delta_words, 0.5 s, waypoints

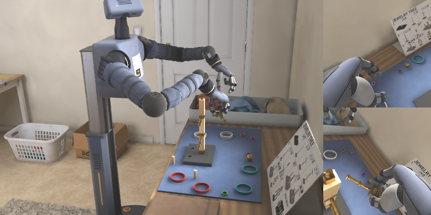R 239 613 1540, -3 99 10, 96 0 28, 22, tips 14 29 124, 23 65 125, 6 66 125, -10 42 56, -22 42 51. L 311 581 1779, -10 96 -28, -94 0 33, 38, tips 15 -21 125, 24 -73 126, 6 -73 125, -10 -40 66, -22 -39 60. Base. Camera 892, -1 35 94, 100 4 0

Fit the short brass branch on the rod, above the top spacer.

R left 45 up 77 away 57 cw 21 close 15t501511497i499495499m500494498r500500500l501499501 L right 0 open 1t500500500i500499500m500500500r500500500l500500500 B500500500
